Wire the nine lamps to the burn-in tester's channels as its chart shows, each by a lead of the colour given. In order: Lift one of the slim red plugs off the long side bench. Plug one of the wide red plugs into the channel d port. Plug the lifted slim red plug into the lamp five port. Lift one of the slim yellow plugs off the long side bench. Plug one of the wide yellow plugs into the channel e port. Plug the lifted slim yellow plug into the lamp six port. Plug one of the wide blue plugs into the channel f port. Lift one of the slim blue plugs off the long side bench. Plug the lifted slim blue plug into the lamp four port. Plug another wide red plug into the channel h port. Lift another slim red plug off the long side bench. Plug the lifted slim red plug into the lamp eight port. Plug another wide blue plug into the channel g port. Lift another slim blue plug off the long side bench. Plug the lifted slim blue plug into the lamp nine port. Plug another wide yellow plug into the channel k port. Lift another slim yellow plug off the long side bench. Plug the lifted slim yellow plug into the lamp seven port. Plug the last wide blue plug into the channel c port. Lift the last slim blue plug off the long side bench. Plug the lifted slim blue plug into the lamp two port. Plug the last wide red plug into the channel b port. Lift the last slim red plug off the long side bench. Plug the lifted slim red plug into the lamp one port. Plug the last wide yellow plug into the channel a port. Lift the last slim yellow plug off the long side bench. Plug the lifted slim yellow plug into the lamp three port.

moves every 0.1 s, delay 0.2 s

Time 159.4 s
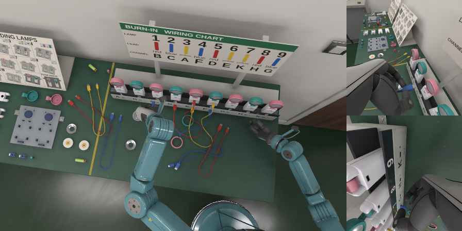C576 R595809317429485569488599509012t517528606i517566608m506544574e658799215 L487766322529579554595472490001t517465606i519443608m507456563e476755232

L530557503501500514500e512523504
L530557504501501514500e515523506
R500500500 L527552505500501513500e519523509
L524545508500501511500e523524510
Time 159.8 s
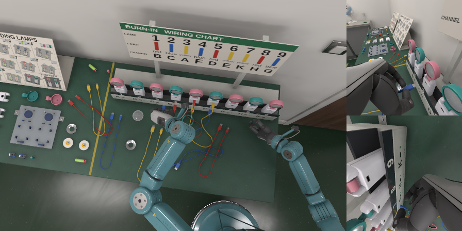C576 R595809317429485569488599509012t517528606i517566608m506544574e658799215 L496787323513582555599491490002t518466606i519443608m507455562e479763233

L517533512500500507500e522519509
L510522514500500503500
L505512513
L502505509
